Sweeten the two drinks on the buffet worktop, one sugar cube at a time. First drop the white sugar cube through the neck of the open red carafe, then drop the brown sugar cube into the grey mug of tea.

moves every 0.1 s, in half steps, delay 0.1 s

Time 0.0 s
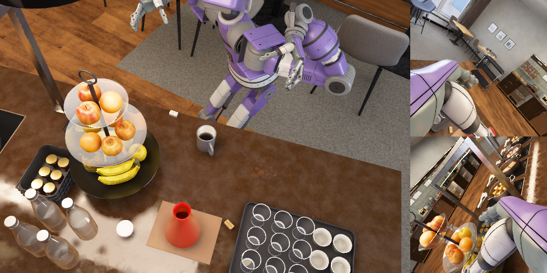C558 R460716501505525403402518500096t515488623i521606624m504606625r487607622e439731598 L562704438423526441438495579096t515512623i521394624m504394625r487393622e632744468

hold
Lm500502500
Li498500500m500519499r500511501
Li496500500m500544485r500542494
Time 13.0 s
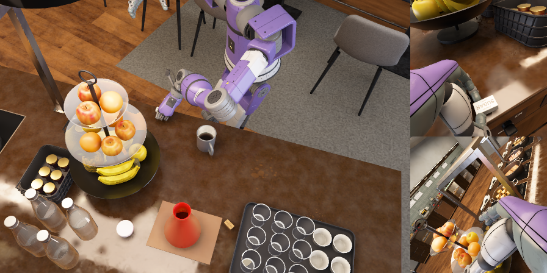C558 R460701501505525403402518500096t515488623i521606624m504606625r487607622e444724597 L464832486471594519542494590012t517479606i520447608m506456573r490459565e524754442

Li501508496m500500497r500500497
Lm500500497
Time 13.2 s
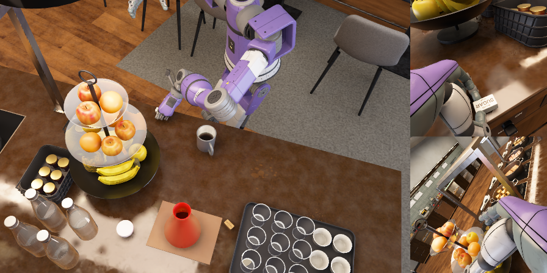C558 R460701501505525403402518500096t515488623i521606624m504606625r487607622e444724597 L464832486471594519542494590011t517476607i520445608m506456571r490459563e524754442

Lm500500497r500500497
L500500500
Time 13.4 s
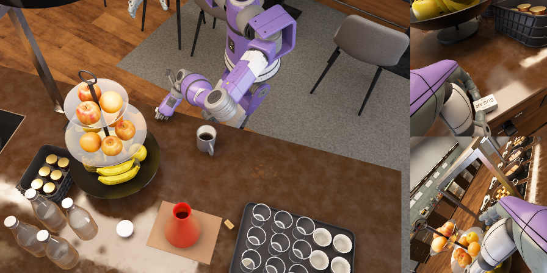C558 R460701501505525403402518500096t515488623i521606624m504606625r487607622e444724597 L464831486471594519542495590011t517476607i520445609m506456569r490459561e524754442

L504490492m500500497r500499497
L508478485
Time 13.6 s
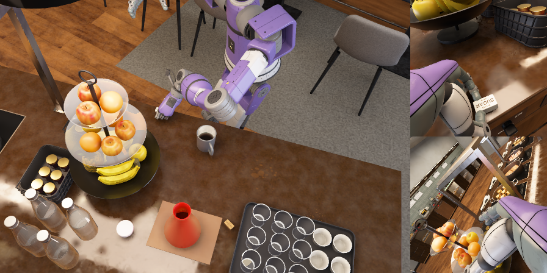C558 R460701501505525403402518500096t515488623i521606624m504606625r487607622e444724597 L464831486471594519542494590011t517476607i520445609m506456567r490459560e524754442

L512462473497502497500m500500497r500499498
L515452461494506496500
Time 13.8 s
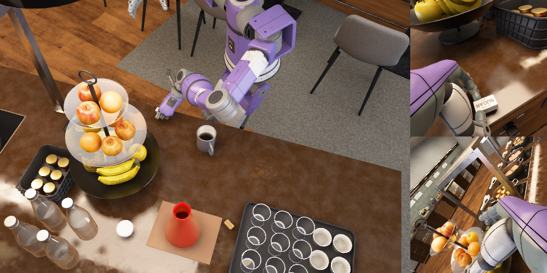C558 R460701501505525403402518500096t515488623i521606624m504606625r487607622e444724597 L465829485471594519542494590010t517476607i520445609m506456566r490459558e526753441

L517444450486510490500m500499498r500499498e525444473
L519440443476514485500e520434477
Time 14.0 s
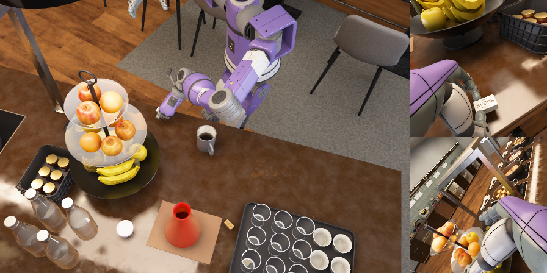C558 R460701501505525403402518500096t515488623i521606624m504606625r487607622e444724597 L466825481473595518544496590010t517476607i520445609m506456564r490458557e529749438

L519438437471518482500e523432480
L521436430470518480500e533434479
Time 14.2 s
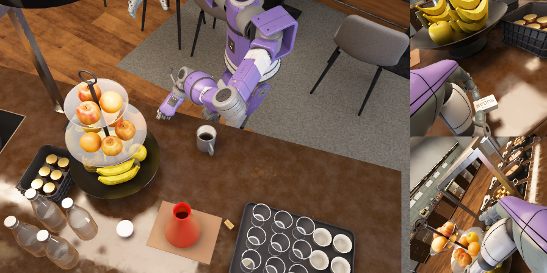C558 R460701501505525403402518500096t515488623i521606624m504606625r487607622e444724597 L468819475478597511548500588011t517476607i520445609m506455563r490458556e531742436

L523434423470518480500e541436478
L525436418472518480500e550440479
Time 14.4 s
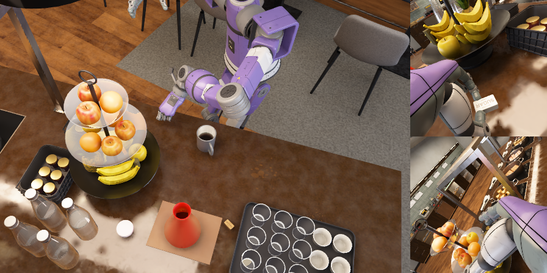C558 R460701501505525403402518500096t515488623i521606624m504606625r487607622e444724597 L471812467485599502554506584011t517476607i520445609m506455563r490457556e534735433

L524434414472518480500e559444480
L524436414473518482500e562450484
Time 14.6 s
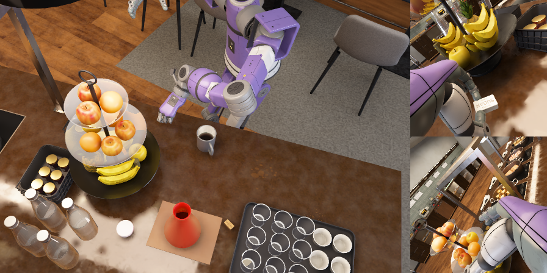C558 R460702501505525403402518500096t515488623i521606624m504606625r487607622e444724597 L474805459492599493560511579011t517476607i520445609m506455563r490457556e539729431

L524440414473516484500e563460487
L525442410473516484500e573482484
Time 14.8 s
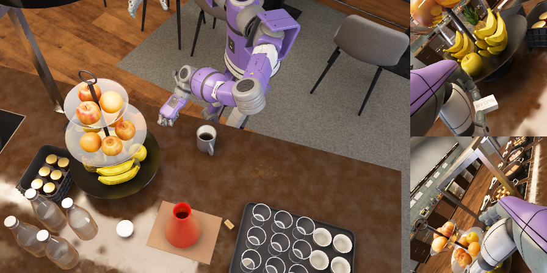C558 R460701501505525403402518500096t515488623i521606624m504606625r487607622e444724597 L476799450497599484566514574011t517476607i520445609m506455563r490457556e546724429

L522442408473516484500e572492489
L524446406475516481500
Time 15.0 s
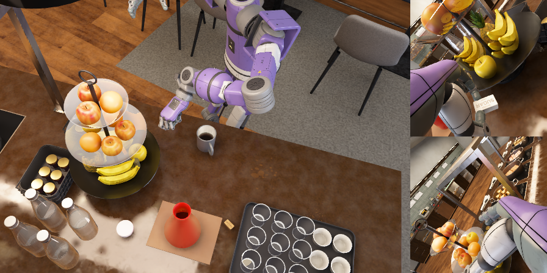C558 R460701501505525403402517500096t515488623i521606624m504606625r487607622e444724597 L479792440502597475571517569011t517476607i520445609m506455563r490457556e553721428

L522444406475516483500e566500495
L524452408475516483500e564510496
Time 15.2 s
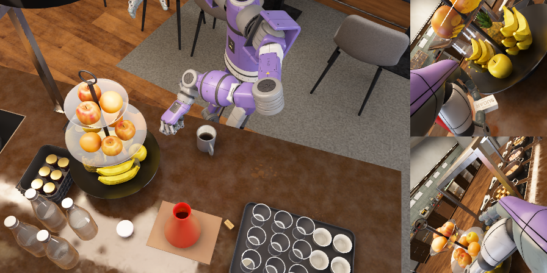C558 R460701501505525403402517500096t515488623i521606624m504606625r487607622e444724597 L481786430506594466576518563011t517476607i520445609m506455563r490457556e560721427

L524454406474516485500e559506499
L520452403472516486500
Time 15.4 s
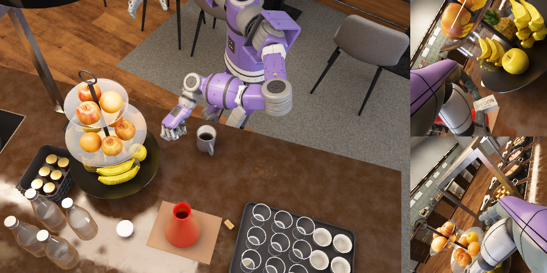C558 R460702501505525403402518500096t515488623i521606624m504606625r487607622e444724597 L484781420510590458580518557011t517476607i520445609m506455563r490457556e567722426

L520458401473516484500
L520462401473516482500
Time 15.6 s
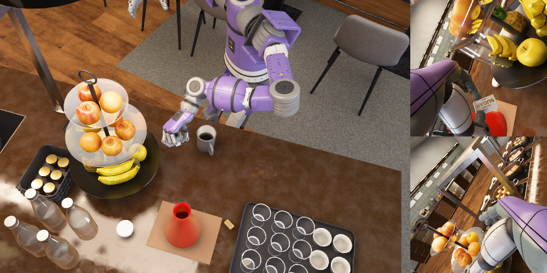C558 R460701501505525403402517500096t515488623i521606624m504606625r487607622e444724597 L486776410511585449584519550011t517476607i520445609m506455563r490457556e573722427

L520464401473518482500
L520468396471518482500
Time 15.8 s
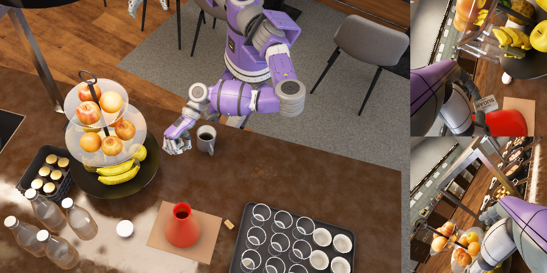C558 R460701501505525403402518500096t515488623i521606624m504606625r487607622e444724597 L488772399513579441588518544011t517476607i520445609m506455563r490457556e577722427

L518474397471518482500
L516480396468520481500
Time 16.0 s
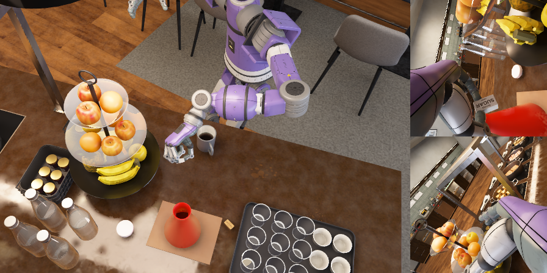C558 R460701501505525403402518500096t515488623i521606624m504606625r487607622e444724597 L490768388514572432592516536011t517476607i520445609m506455563r490457556e580723427

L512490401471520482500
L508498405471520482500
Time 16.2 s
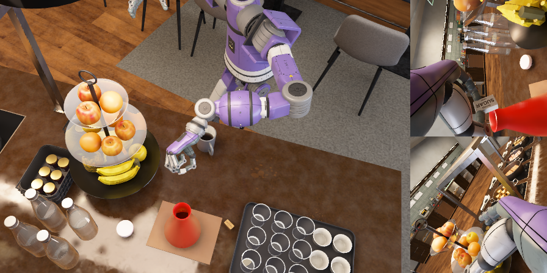C558 R460701501505525403402518500096t515488623i521606624m504606625r487607622e444724597 L492766377514564424595513529011t517476607i520445609m506455563r490457556e582725427

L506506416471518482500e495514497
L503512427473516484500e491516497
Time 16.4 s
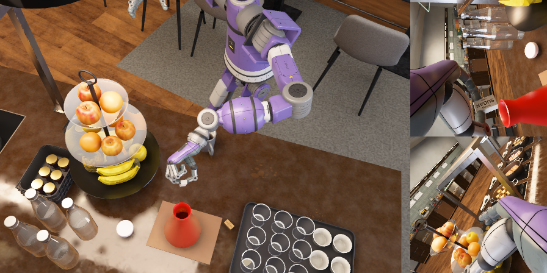C558 R460701501505525403402518500096t515488623i521606624m504606625r487607622e444724597 L493765367512555417597509521011t517476607i520445609m506455563r490457556e582725427

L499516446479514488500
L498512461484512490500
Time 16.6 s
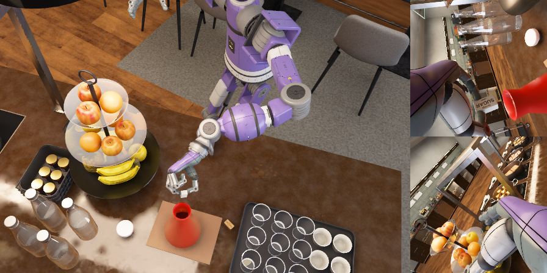C558 R460702501505526403402518500096t515488623i521606624m504606625r487607622e444724597 L493766359511546412599505515011t517476607i520445609m506455563r490457556e581727427

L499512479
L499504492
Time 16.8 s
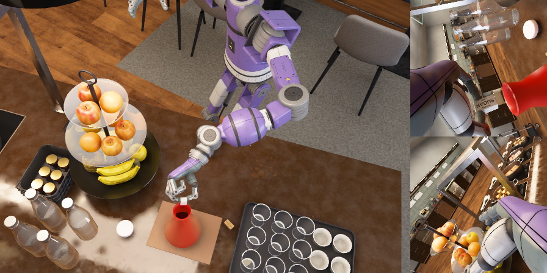C558 R460701501505525403402518500096t515488623i521606624m504606625r487607622e444724597 L493767354508540409599502510011t517476607i520445609m506455563r490457556e580728427

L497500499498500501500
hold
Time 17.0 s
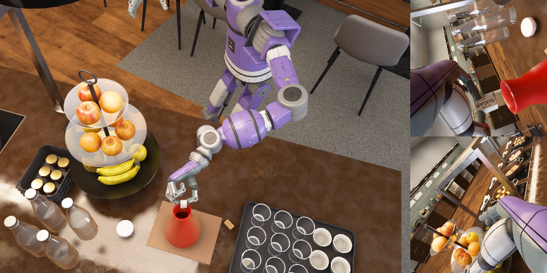C558 R460701501505525403402518500096t515488623i521606624m504606625r487607622e444724597 L493767353508539408600501509011t517476607i520445609m506455563r490457556e580728427

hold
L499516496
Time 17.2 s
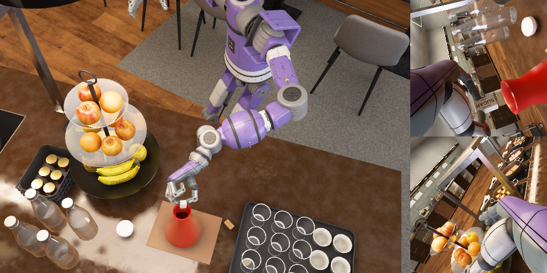C558 R460701501505525403402518500096t515488623i521606624m504606625r487607622e444724597 L493767353508538408600501509011t517476607i520445609m506455563r490457556e579728427

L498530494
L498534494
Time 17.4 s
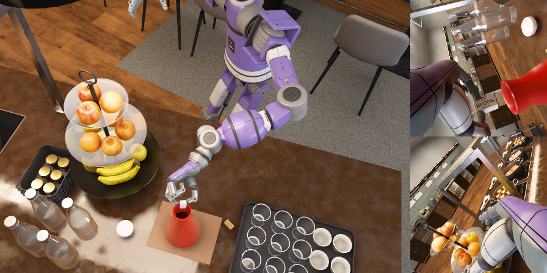C558 R460701501505525403402518500096t515488623i521606624m504606625r487607622e444724597 L492768353508538408600502509011t517476607i520445609m506455563r490457556e579728427

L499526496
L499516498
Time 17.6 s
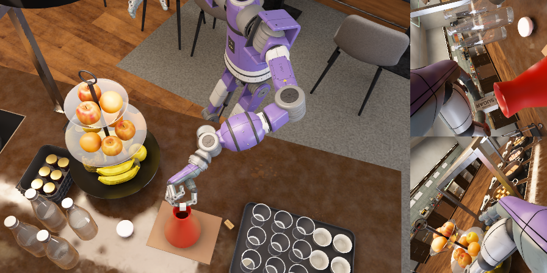C558 R460701501505525403402518500096t515488623i521606624m504606625r487607622e444724597 L492772352508538408600502509011t517476607i520445609m506455563r490457556e578729426

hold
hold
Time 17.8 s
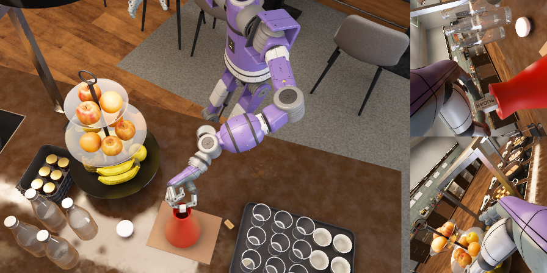C558 R460701501505525403402518500096t515488623i521606624m504606625r487607622e444724597 L492774352508538408600502509011t517476607i520445609m506455563r490457556e577730426

hold
Lt500499499i500505497
Lt500501500i500501500
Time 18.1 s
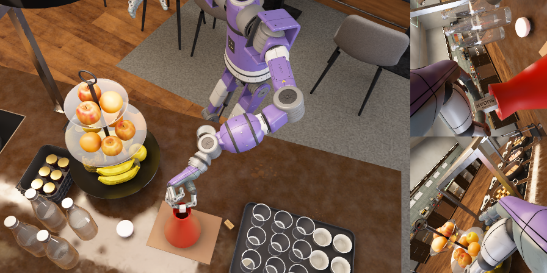C558 R460701501505525403402518500096t515488623i521606624m504606625r487607622e444724597 L492774352508538408600502509011t517476607i520445609m506455563r490457556e577730426

Li500499500
Lt500502500i501498500
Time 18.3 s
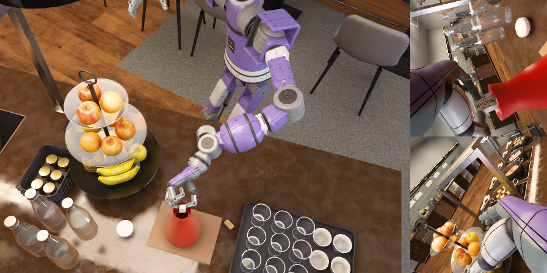C558 R460701501505525403402518500096t515488623i521606624m504606625r487607622e444724597 L492774352508538408600502509011t517476607i519445609m506455563r490457556e577730426

Lt499502500i500497500
Lt499503500i500497500
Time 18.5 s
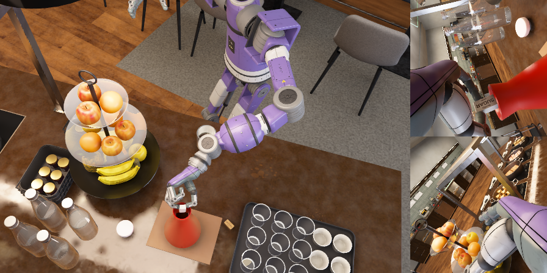C558 R460701501505525403402518500096t515488623i521606624m504606625r487607622e444724597 L492774352508538408600502509013t517477607i520444609m506455563r490457556e577730426

Lt499507501i498488499m500501504r500501504
Lt499505500i498486498m500502507r500501505
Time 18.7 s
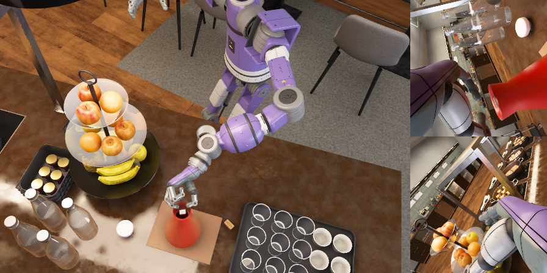C558 R460701501505525403402518500096t515488623i521606624m504606625r487607622e444724597 L492774352508538408600502509016t516479607i520442609m506455563r490457556e577730426

Lt500502500m500502508r500501506
Lt501498499i499496499m500500506r500501506
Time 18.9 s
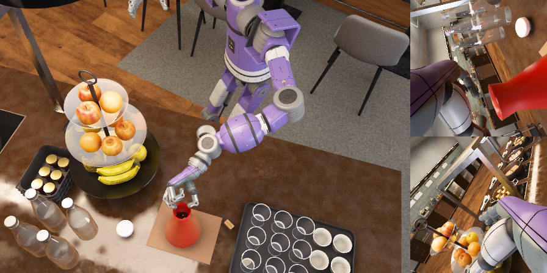C558 R460701501505525403402518500096t515488623i521606624m504606625r487607622e444724597 L492774352508538408600502509024t516484607i519433608m506456567r490458559e577730426

Lt501496499i499499500m500499504r500501505
Lt501495499
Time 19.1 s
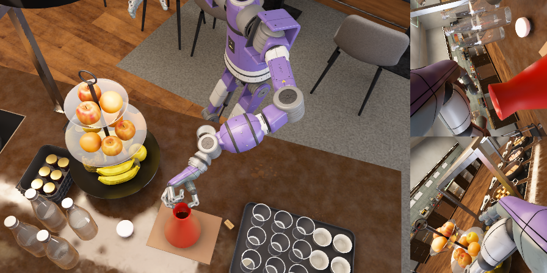C558 R460701501505525403402518500096t515488623i521606624m504606625r487607622e444724597 L492774352508538408600502509025t516483607i518428607m506457572r490459562e577730426

Li499500500
Lt500497500m500500501
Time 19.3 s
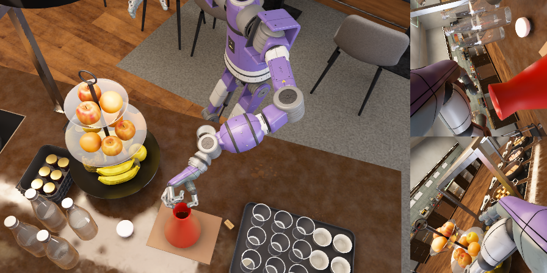C558 R460701501505525403402518500096t515488623i521606624m504606625r487607622e444724597 L492774352508538408600502509023t516480606i517428607m506456573r490460565e577730426

hold
hold
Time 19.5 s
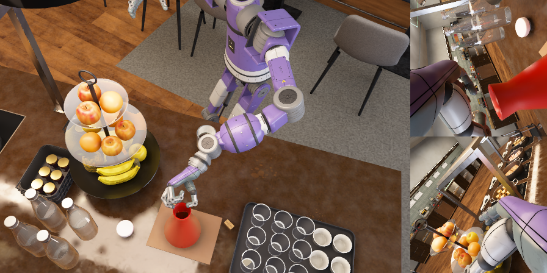C558 R460701501505525403402518500096t515488623i521606624m504606625r487607622e444724597 L492774352508538408600502509021t517478606i517429607m506456574r490460565e577730426

hold
hold
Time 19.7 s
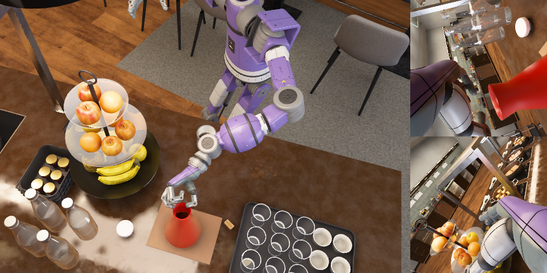C558 R460701501505525403402518500096t515488623i521606624m504606625r487607622e444724597 L492774352508538408600502509020t516477606i517429607m506456574r490460566e577730426

hold
hold
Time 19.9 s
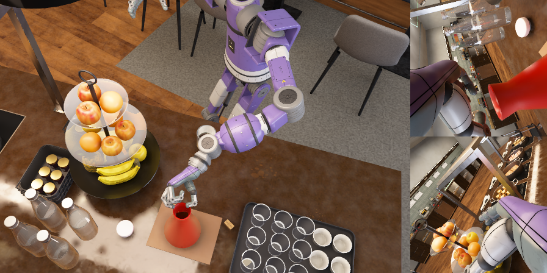C558 R460701501505525403402518500096t515488623i521606624m504606625r487607622e444724597 L492774352508538408600502509020t516477606i517429607m506456574r490460566e577730426

L509486503503498501500t500503500i500497500
L521474506507496502500
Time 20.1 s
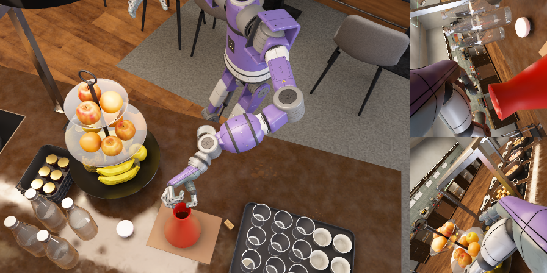C558 R460701501505525403402518500096t515488623i521606624m504606625r487607622e444724597 L492774352508538408600502509020t516477606i517429607m506456574r490460566e577730426

L532472506515488506500
L539480508523482507500
